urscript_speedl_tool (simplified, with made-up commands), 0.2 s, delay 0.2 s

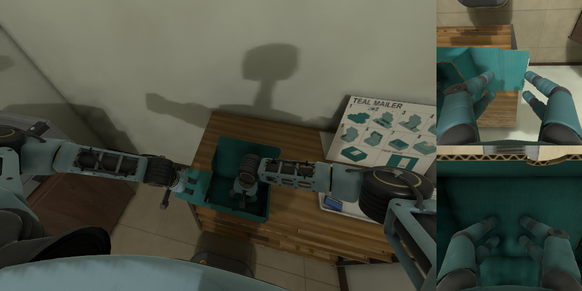R 102 669 256, 0 100 0, -97 0 25, 34, tips 19 -25 131, 19 25 131, -19 25 131, -19 -25 131. L -136 596 266, 9 96 26, -96 1 27, 46, tips 19 31 131, 19 -31 131, -19 -31 131, -19 31 131. Base. Camera 1546, 0 79 61, 100 0 0

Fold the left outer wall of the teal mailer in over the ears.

right: speedl(in_tool([0.000, 0.000, 0.000, 0.00, 0.00, 0.00]), a=5)
right: rq_move(171)
right: set_thumb([0.000, 0.000, 0.000])
right: set_index([0.000, 0.000, 0.000])
right: set_middle([0.000, 0.000, 0.000])
right: set_ring([0.000, 0.000, 0.000])
left: speedl(in_tool([0.179, 0.095, 0.084, 0.01, -0.62, 0.02]), a=5)
left: rq_move(150)
left: set_thumb([0.000, 0.000, 0.000])
left: set_index([0.000, 0.000, 0.000])
left: set_middle([0.000, 0.000, 0.000])
left: set_ring([0.000, 0.000, 0.000])
set_base([0.000, 0.000, 0.00])
